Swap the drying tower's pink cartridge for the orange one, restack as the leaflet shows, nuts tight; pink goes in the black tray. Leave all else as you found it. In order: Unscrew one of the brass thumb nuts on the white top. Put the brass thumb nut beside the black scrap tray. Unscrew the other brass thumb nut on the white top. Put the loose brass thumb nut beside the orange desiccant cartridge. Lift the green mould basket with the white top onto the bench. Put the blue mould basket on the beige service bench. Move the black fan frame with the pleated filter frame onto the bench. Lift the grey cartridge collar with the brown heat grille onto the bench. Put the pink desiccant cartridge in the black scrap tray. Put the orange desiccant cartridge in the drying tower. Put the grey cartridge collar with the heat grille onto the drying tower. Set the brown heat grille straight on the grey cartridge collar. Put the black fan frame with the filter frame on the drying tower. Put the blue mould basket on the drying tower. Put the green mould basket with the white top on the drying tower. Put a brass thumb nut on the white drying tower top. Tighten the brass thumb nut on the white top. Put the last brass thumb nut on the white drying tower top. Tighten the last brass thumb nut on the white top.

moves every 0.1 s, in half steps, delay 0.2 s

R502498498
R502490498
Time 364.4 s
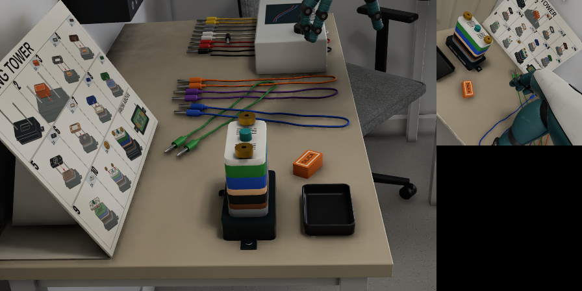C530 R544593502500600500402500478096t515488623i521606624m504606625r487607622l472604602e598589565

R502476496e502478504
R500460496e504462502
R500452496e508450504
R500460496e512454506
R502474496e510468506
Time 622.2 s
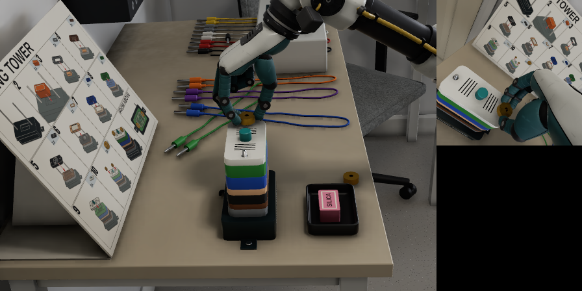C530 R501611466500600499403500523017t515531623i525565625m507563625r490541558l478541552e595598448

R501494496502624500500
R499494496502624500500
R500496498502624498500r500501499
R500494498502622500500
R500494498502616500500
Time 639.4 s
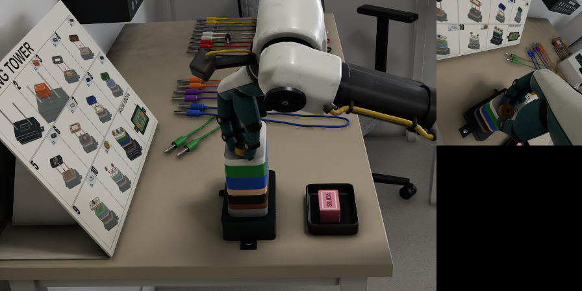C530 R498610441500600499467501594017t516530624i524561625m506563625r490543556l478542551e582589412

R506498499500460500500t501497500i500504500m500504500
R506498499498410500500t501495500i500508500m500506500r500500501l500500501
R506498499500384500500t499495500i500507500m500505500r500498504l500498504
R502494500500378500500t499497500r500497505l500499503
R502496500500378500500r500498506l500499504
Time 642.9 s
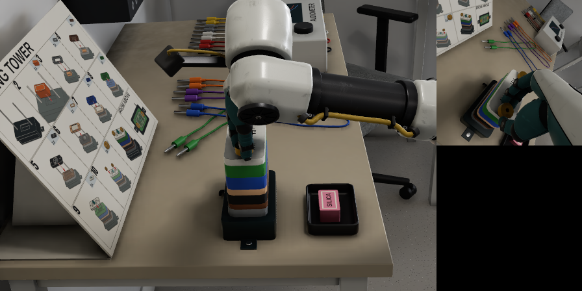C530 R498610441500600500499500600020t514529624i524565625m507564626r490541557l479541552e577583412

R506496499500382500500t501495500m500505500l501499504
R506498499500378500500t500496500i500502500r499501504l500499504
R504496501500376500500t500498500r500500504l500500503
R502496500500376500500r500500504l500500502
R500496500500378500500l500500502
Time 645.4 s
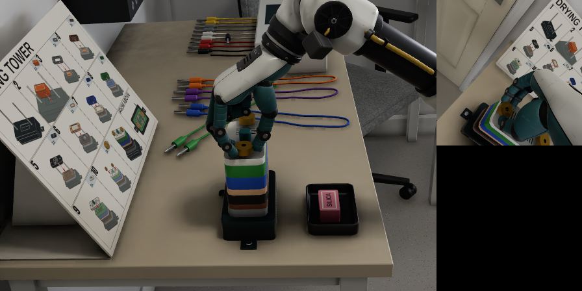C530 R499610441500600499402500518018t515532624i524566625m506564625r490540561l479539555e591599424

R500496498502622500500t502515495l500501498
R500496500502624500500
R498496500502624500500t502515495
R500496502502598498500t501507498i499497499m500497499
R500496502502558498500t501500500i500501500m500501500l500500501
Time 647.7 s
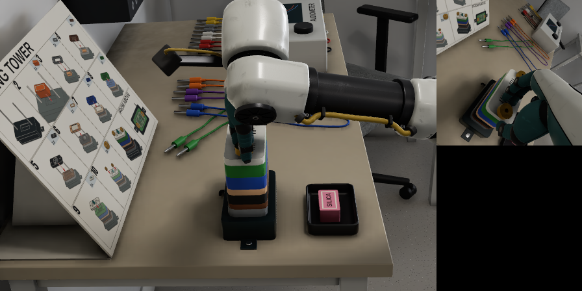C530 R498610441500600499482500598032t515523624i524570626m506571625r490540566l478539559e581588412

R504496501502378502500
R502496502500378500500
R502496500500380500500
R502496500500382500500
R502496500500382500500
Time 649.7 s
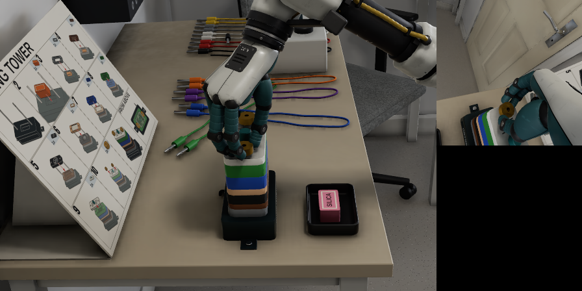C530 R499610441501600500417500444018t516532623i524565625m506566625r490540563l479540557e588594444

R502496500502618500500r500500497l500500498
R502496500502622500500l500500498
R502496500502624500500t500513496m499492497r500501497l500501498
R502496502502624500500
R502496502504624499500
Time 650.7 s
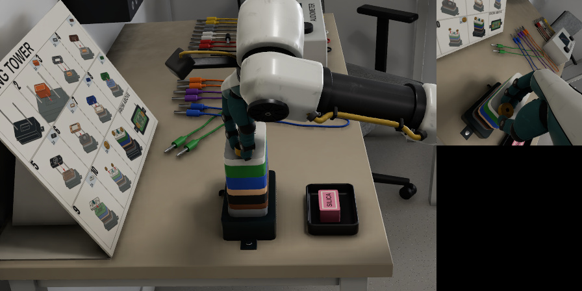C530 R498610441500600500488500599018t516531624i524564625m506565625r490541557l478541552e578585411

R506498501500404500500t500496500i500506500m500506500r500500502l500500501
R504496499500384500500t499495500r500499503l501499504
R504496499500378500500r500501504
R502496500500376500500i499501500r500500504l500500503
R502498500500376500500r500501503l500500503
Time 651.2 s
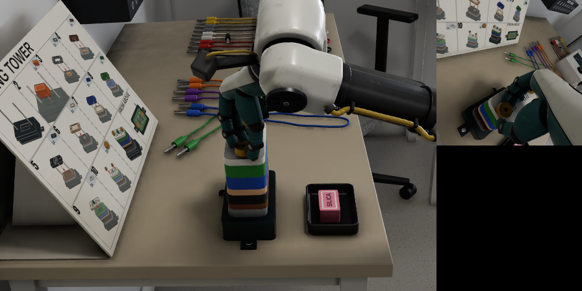C530 R499610441500600500440501580031t516525624i524570625m506571626r490540560l478540555e588595414

R500496500500378502500r500500502l500500502
R502496500500382502500r500500502
R504496499500382500500l500500501
R502496500500382498500r500500502
R502494500498380498500
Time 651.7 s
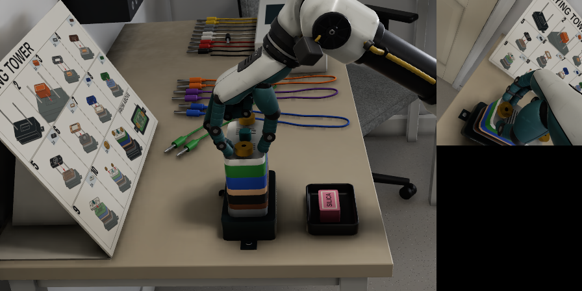C530 R499610442500600501400500490033t516523624i523571625m506571626r490540565l478540558e591598435

R500496500498378498500t499504500i500496500m500494499
R500494500498378498500
R502494500498390498500i500495500m500495500
R503494497498422500500t500503500i500501500m500501500
Rt500503500i500501500
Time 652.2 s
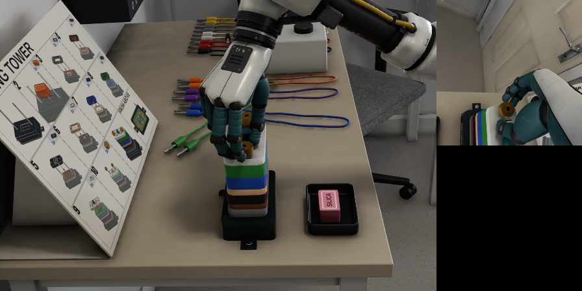C530 R499611442500600501447501415027t515526624i524568625m506567625r490541566l478540559e581587447

R506496499500526500500t500503500
R504494499500578500500t500503500
R506498499500610500500i500497500m500498500r500500499
R503498497500620502500t501508498i499494499m500494499r500500497l501500498
R503498495500622502500t501514496i499491498m500491497
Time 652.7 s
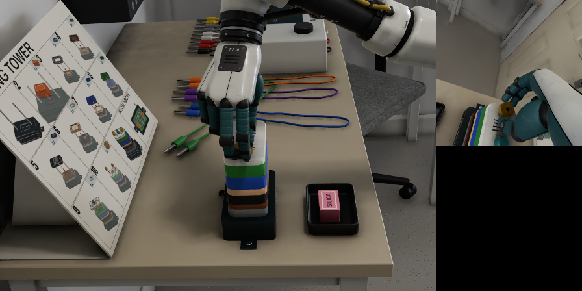C530 R499610442500600500449501414023t515530624i524568625m506568625r490541566l478540559e583589447

R501498496500624500500t501513496m500491497r500500497l501501497
R502496498500622500500t501514496i499491498m500491497r500500497
R500496500502620500500i499492498l500500498
R502496500502618500500t501514495r500500497l500500498
R502496500502622500500l500500498
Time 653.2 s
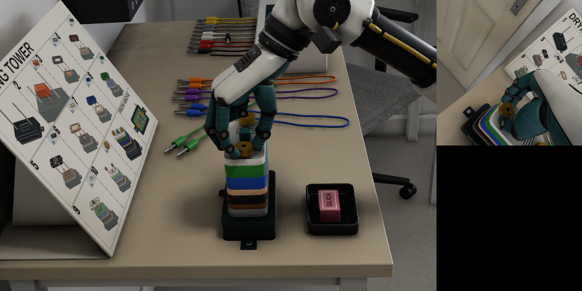C530 R499610441500600499401500490019t515532624i524566625m507567625r491541562l479540556e591599433

R502496500502622500500r499500497l500501498
R502496502504624499500
R502496502502622500500t502515495r500501498l500501498
R502496502502624500500t502514496i498494498m499494498
R502494502502594500500t501506498i499497499m500498499
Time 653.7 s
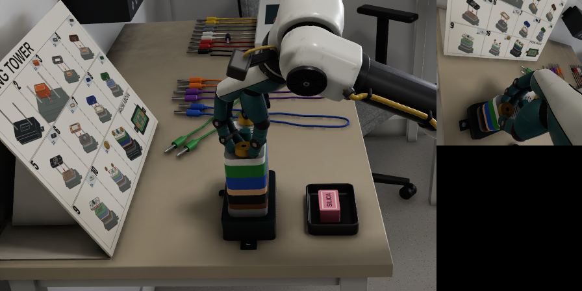C530 R499610441500600499439501579018t515532624i524565625m507566625r490540558l478541553e587594413

R502494502502554500500t500499500i500501500m500501500r500499501l500500501
R505496503500490500500t500498500i500503500m501503500
R504496501500432500500t500497500i500505500m500505500
R506498499500394500500t500498500
R504496499500380500500
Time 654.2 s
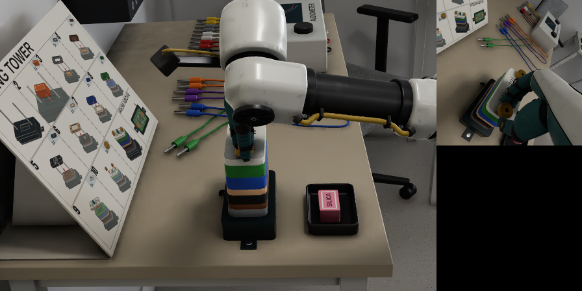C530 R498610441500600500489500599024t515528624i524567625m507567625r490540558l478542553e580587412

R502496500500378500500t500498500r500500502l501499502
R502496500500378502500t500497500r500500503l501498503
R502498500500378502500t500497500r500499503l500500503
R502496500500380502500r500500502l500500503
R502496500500380500500t500498500r500500502l500500502
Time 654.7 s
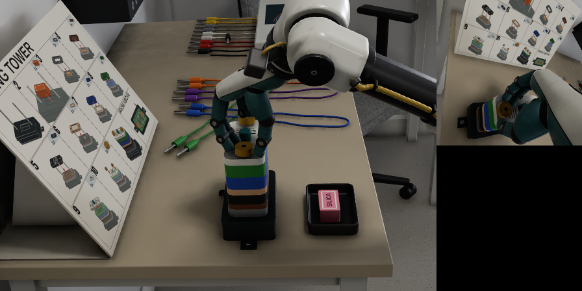C530 R499610441501600500415501552029t515526624i524570625m506570625r490540560l479540555e590597418

R502496498500382498500r500500502l500500502
R502496500498382498500r500500502l500500501
R502496500498380498500r500500502
R502496500498378500500t500504500i500496500m500496500r500501502l501499502
R502494498498380500500
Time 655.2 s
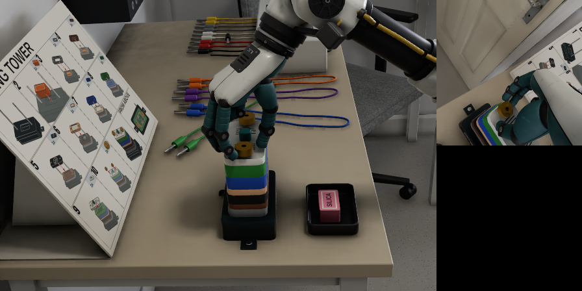C530 R499610442500600501415501447032t515523624i524570625m506570625r490540564l478540558e587593444

R502494498498396498500i500496500m500496500
R502494498498432498500t500503500i500496500m500501500
R504494499500466500500t500503500i499500500m500501500
Rt500503500
R504496499500498500500t500503500i500501500
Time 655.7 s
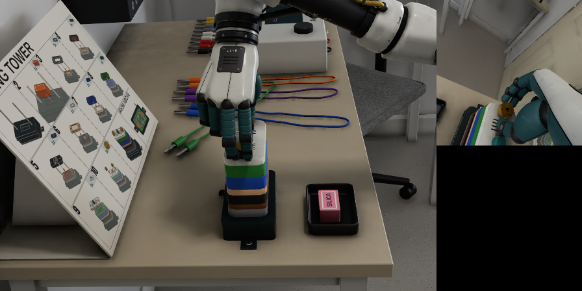C530 R498610442500600500477500403024t515527624i524566625m506567625r491540566l479539560e575580447

Rt500501500i500498500m500499500
Rt500505499i500495499m500496499r500500499l500500498
R502496498500504500500t501510497i499493498m500494498r500500497
R504496499500534500500t501514495i499492497m499492497l500500497
R504498499502574500500i499493498r499500497
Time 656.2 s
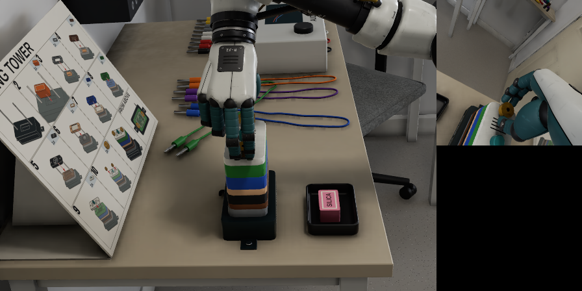C530 R499610442500600500482500402021t515531624i524566625m506568625r491540566l479539559e574578447

R504496499502606502500t501513496i499492498r499500497l501500498
R503496497500618502500m500493498r500500497l501501498
R503496497500622502500i498491498r500500497l501501498
R502496498500624500500l500500498
R502496498500624500500r500501497l500500498
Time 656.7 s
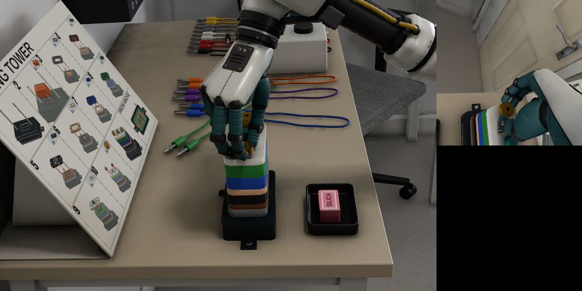C530 R499610442500600501428500430018t515533623i524565625m506566625r490540561l479540556e586592446

R502496498500622500500
R502496500502620500500l500501498
R502496500504620499500
R502496502504622499500r499501499
R502496502502622500500
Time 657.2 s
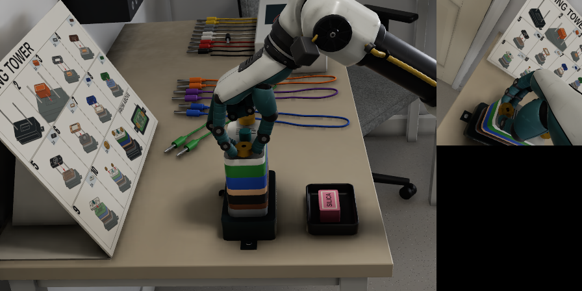C530 R499610441500600499403500526018t516532623i524565625m506566625r490541557l479541553e592599424

R502496502502624500500
R502496502502622500500r500501499l500501499
R502496502502602500500t500507498i500496499m500497499
R505496503502564500500t500501500i500501500m500501500r500499500l500499500
R507496503500504500500t500498500i500503500m500503500r500499501l500499501
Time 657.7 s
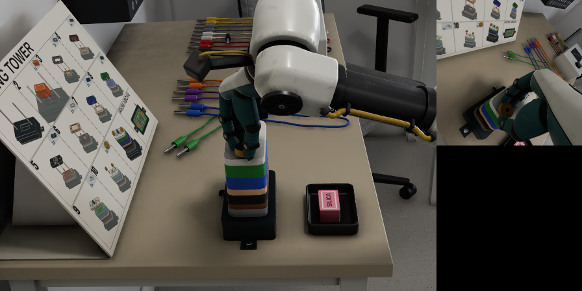C530 R498610441500600499473500596018t516532624i523564625m506565624r490542556l478542551e581588411

R506496501500442498500t500497500i500505500m500505500
R506498501500400498500t500497499i500505500m500503500
R504496499500382500500i500503500
R502496500500376502500t500498500r500500502l501500501
R502496500500376502500t499497500m500501500r500498503
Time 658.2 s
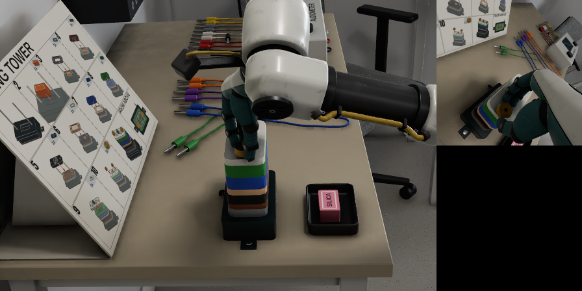C530 R499610441501600500466500594027t516527624i524569625m506569625r490541557l478541552e582589412

R502498500500378500500t499497501m500501501r500499505l501497503
R502496500500380500500l501498504
R502496500500382500500r500499503l501498503
R502496500498382500500r500500502l500500502
R502496500498382500500r500500502l500500502
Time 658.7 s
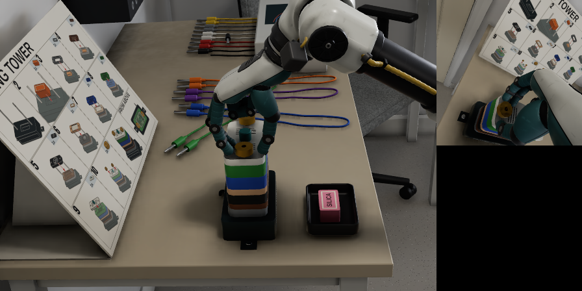C530 R499610442500600501400500508032t515523624i524570625m506570625r490540562l479539556e591599430

R502496500498380498500m500501500r500500502
R502494500498378498500t500505500i500496500m500495500r500500502l500500502
R502494498498382498500
R502494498498390500500t500505500i500496500m500494500
R502494498498422500500t500504500i500501500m500500499
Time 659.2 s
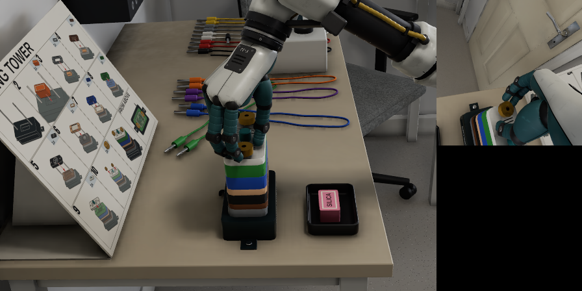C530 R499611442500600501440501420028t515525624i524568625m506568626r490540565l478538559e581587447

R504494499498470500500t500504500i500502500
R506496499500534500500t500503499i500498500m500497499
R506496499500582500500t500507498i499494499m500493499r500501498l501501498
R506496499500610500500m500494499r500500497l501501497
R504496499500620500500t501507498m500494498r500500497
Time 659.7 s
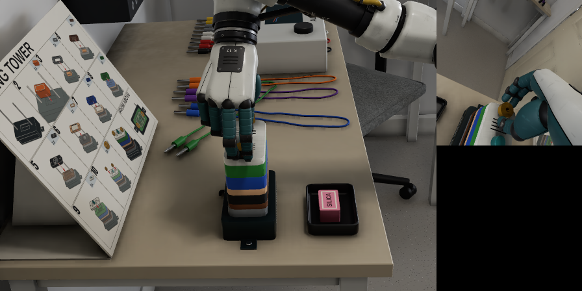C530 R498610442500600500464500407021t515531624i524567625m506566625r490540566l478539559e580585448

R503498497500624500500t502508498i499495499m500492497r500500497l501500498
R502498498500624500500t502509497i499494498r500500497l500500498
R502496498502622500500t501511497i499493498m500491497r500500497l500500498
R502496498502620500500t501512496i499493498r500500497l500500498
R503496497502618500500t500508498i499495499m500494498r500501497l500501498
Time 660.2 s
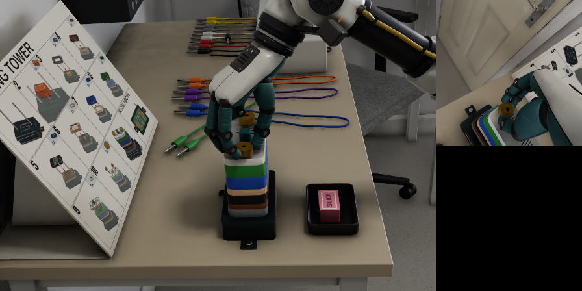C530 R499610441500600499402500482018t516532624i524566625m506565625r490540561l479539555e591599433

R502496500502622500500i499496499l500501498
R502496500504622499500t500509497i499495499m499493497r500501498
R502496500504624499500r500501498l500501499
R502496500502622500500t499508497i500496499m500495498l500501499
R502496500502622500500t500508498
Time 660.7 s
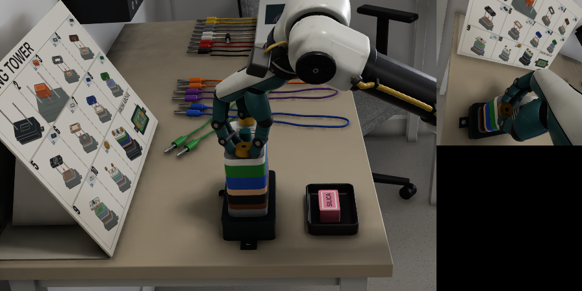C530 R499610441500600499433501574018t516531624i524565625m506564625r490541557l478541552e586593413

R502494502502592500500t500503499i500499499m500498499
R502494500502548500500t501500500i499501500m500501500r500500501l500499501
R504496501500484500500t500498500i499504500m499503500
R504496499500426500500t501497500i500506500m500505500
R506498499500390500500i500504500m500505500
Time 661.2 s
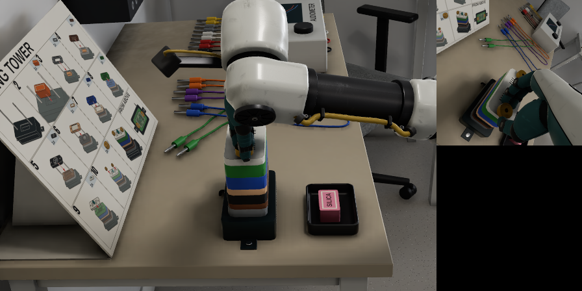C530 R498610441501600500499500600021t516529624i524566625m506565625r490541557l478541552e577584412

R504496499500378502500
R502496500500378502500t499498500r500499502l501500502
R502496500500378500500t499497500r500499504l500500503
R502496500500378500500l500499503
R502496500500380500500m500501501l501498503
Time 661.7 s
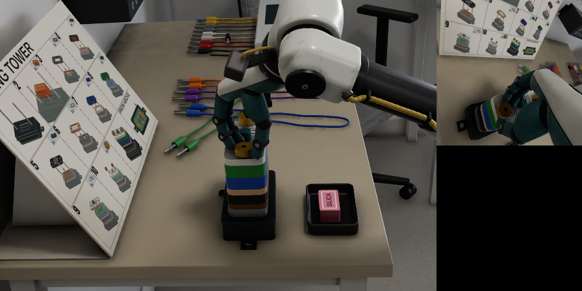C530 R499610441500600500426500568029t516526624i523570625m506570625r490541558l478540553e589596415

R502496500498382500500r500500502l501499503
R502496498498380500500l501499503
R502496500498380500500r500500502
R502496500498380498500r500500502l500500502
R502496500498378498500t499503501i500492501m500494500r500500503
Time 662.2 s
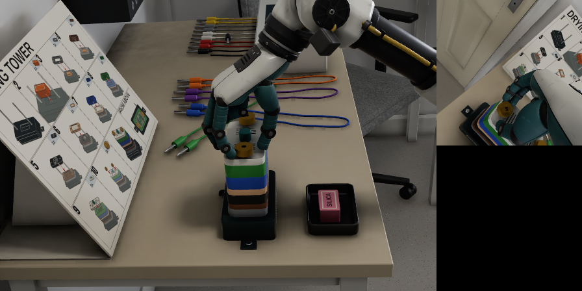C530 R499610442500600501407500463032t516523624i523570625m506571626r490540563l479538558e589596441

R502494498498382498500
R502494498498398500500t500504500i500499500m500494499
R502494500498436500500t500506499i500502499m500500499
R504496499500490500500t500502499i500496499m500499499
R506496499500550500500t500505499i500492499m500496499r500500499l500501499
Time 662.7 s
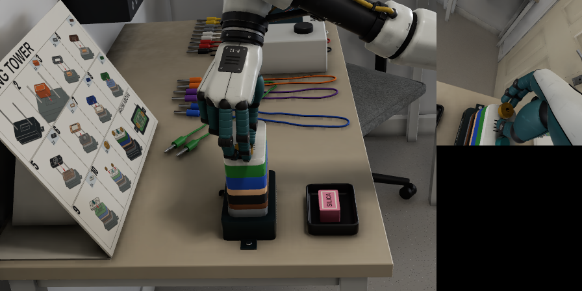C530 R498610442500600500475500403024t515527624i524567626m506566626r490540566l479539560e575579447

R508496498502592500500t501510497i499490498m500493498r500500497l501500497
R506496499500616500500t501511497i499491498m500493498l501500497
R504498499500624500500t502511497i498491498m500491497r500500497l501501497
R502496500500624502500t503512496i498490497m500490496r499500497l501500497
R502496500502624502500l500500498
